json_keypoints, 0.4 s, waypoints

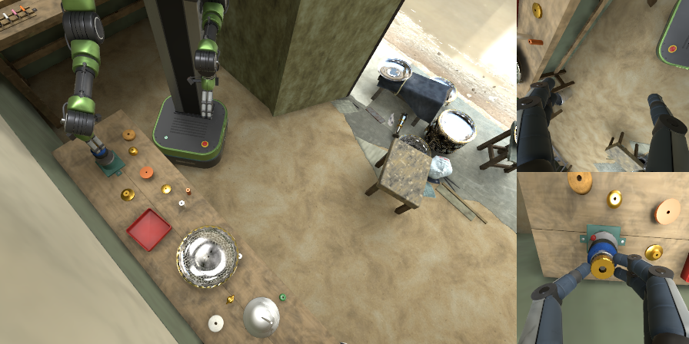R 615 -145 176, 0 0 -100, 47 88 0, 31, tips 0 -25 146, 12 23 146, -12 22 146. L 329 246 157, 43 4 -90, -90 -9 -43, 126, tips 0 75 145, 12 -74 147, -12 -74 147. Base. Camera 1081 479 1226, -41 2 -91, -14 99 9
{"right": {"points": [615.3, -144.3, 296.3, 603.4, -166.9, 176.4, 627.2, -122.3, 176.2], "thumb": [0.0, -25.3, 145.7], "index": [11.5, 22.6, 146.3], "middle": [-11.5, 22.2, 146.5]}, "left": {"points": [277.8, 241.3, 265.4, 263.9, 239.7, 125.7, 395.0, 252.7, 188.7], "thumb": [0.0, 75.2, 145.4], "index": [11.5, -74.1, 146.5], "middle": [-11.5, -74.1, 146.5]}, "base": [0.0, 0.0, 0.000]}

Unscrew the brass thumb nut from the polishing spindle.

{"right": {"points": [615.7, -144.5, 297.0, 619.2, -158.3, 176.9, 611.1, -129.9, 177.1], "thumb": [0.0, 3.8, 132.7], "index": [11.5, 0.8, 138.4], "middle": [-11.5, -0.9, 138.6]}, "left": {"points": [277.0, 241.1, 265.7, 263.2, 239.5, 125.9, 394.2, 252.6, 189.1]}, "base": [0.1, 0.1, 0.000]}
